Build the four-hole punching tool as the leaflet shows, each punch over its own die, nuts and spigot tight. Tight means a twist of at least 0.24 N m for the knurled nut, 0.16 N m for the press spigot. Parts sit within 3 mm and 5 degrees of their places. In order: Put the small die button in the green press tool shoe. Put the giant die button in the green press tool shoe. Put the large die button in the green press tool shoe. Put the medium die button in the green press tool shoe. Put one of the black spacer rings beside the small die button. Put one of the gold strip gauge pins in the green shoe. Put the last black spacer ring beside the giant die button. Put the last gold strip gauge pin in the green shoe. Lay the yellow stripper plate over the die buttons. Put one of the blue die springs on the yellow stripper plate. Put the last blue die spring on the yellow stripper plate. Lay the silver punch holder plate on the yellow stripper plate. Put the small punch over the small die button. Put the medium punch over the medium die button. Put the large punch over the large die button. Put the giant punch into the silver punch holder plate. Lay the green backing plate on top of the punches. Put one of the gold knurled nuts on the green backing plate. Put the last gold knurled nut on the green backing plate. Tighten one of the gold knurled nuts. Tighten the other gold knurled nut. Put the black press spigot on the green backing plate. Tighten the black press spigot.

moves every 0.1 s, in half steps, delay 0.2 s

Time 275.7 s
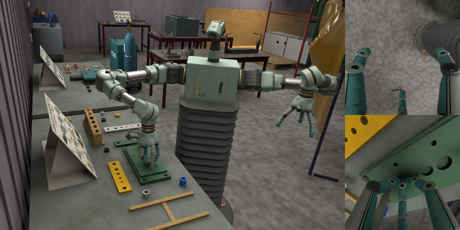C524 R486675508505600492559503580014t500485646i513508647m487508646e430599555 L654630529500600500400500510142t500582647i571459647m429459647e703592575

R501496502500506500500t500497500
R502484504t500499500i502501500
R502466504
R501436502t500499500i502501500m499501500
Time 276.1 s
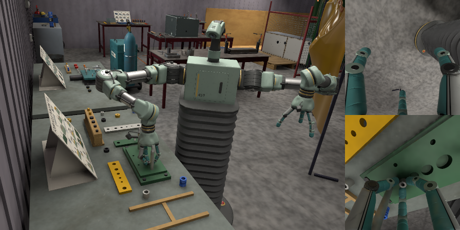C524 R486675508505600492562504578020t500482646i515509647m484509647e430598555 L654630529500600500400500510142t500582647i571459647m429459647e703592575

R500410500i502501500m498501500
R500384500t500498501e502434506
R500372500
R499366498
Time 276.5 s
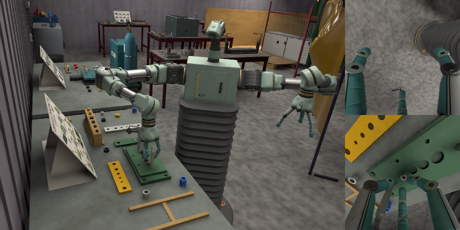C524 R486663507504600492563504578023t500481646i517510647m483510647e429591556 L654630529500600500400500510142t500582647i571459647m429459647e703592575

R499376487
R497422453504506498500
R498478418508514494500
R503532396514522492500
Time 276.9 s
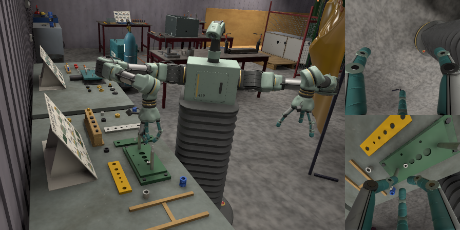C524 R486641506505600492563504578025t500480647i517510647m482510647e431580557 L654630529500600500400500510142t500582647i571459647m429459647e703592575

R509560389517526488500
R513572394519530490500
R511572398519530490500
R509576398516528491500
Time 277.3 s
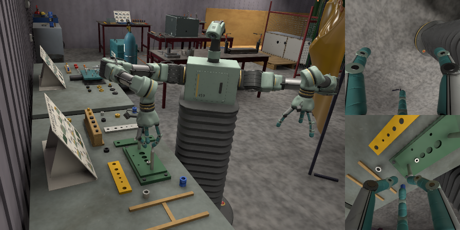C524 R487646488509600500572493569025t500480647i517510647m482510647e441585543 L654630528500600500400500510142t500582647i571459647m429459647e703592575

R505580400512522493500
R502584412509516496500
R499584431
R498572460
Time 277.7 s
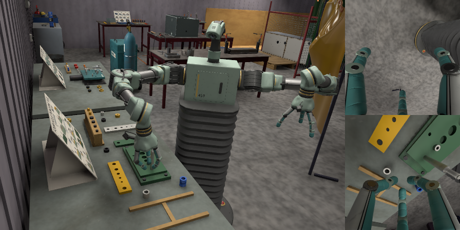C524 R489660470516598509581482555025t500480647i517510647m482510647e457594529 L654630529500600500400500510142t500582647i571459647m429459647e703592575

R496556485498502501500
R495530498
R495512504
hold
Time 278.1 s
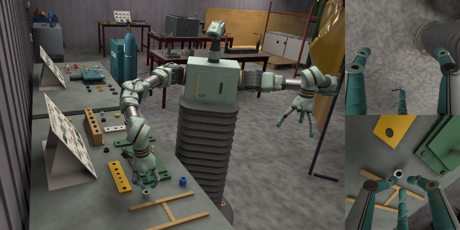C524 R489672462516598511583481552025t500480647i517510647m482510647e464602525 L654630528500600500400500510142t500582647i571459647m429459647e703592575

hold
hold
R496506502t500492500i507504500m493504500
R494516501t500491500i508505500m492505500
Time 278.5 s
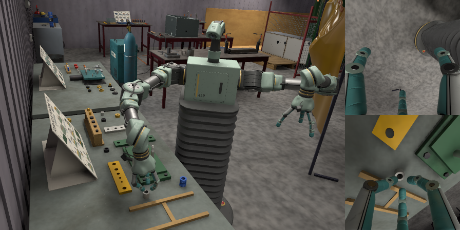C524 R489673462516598510583481552025t500480647i517510647m482510647e464602525 L654630529500600500400500510142t500582647i571459647m429459647e703592575

R490528502i507504500
R491536504
R491534504
R495526504
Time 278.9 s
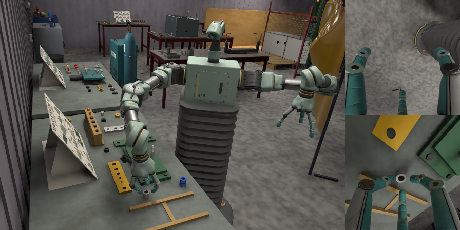C524 R488677462516598510583481552041t500471647i525514647m475514647e465605524 L654630529500600500400500510142t500582647i571459647m429459647e703592575

R497514503
hold
hold
hold
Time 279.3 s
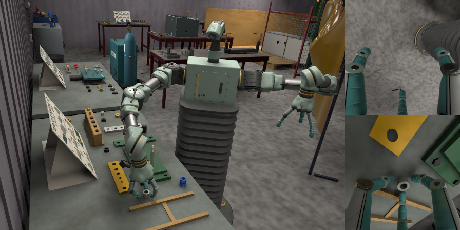C524 R487681462516598510583481552043t500471647i525515647m474515647e466607524 L654630529500600500400500510142t500582647i571459647m429459647e703592575

hold
hold
R500498504
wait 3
Rt500505500i496497500m504497500
hold
Rt500505500i495497500m504497500
Rt500505500i495497500m505498500
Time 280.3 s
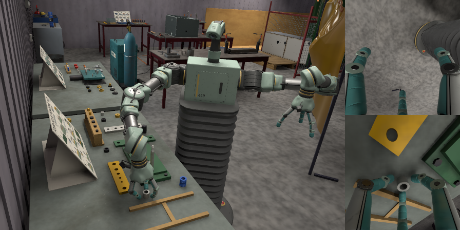C524 R487682462516598510583481552039t500473647i524514647m476514647e466607524 L654630529500600500400500510142t500582647i571459647m429459647e703592575

Rt500505500i495497500m505498500
Rt500505500i495497500m505498500
Rt500505500i495497500m505497500
Rt500502499i497499499m503498499
